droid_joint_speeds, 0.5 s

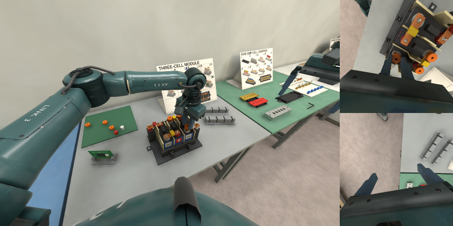R joints 121 63 -101 89 -76 107 -108, 451 -387 297, -1 -1 -100, 71 70 -1, 110. L joints 92 7 -93 81 -87 88 -149, 461 -35 133, -1 0 -100, 69 73 -1, 23. Torso joints 413. Base. Camera 113 8 499, 75 8 -66, 10 -99 0

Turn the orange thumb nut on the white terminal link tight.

[0.00, 0.00, 0.00, 0.00, 0.00, 0.00, 0.00, 0.00, 0.00, 0.00, 0.00, 0.00, 0.00, 0.00, -0.01, 0.65, 0.000, 0.000, 0.000, 0.000]
